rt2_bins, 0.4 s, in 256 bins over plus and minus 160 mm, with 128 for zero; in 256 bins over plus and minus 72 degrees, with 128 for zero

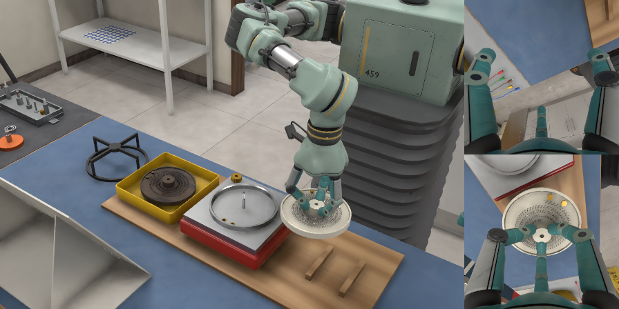R 541 37 161, 0 0 -100, -61 79 0, 22, tips 0 -18 145, 17 9 145, -17 9 146. L 529 369 239, 0 0 -100, 0 -100 0, 142, tips 0 82 147, 71 -41 147, -71 -41 147. Base. Camera 1244 338 779, -68 -48 -56, -57 82 0

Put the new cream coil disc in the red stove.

0 127 84 136 128 128 209 242 128 128 128 128 128 128 128 128 128 128 128 128 128 128 128 0 128 128 128 128 128 128 128 128 128 128 128 128
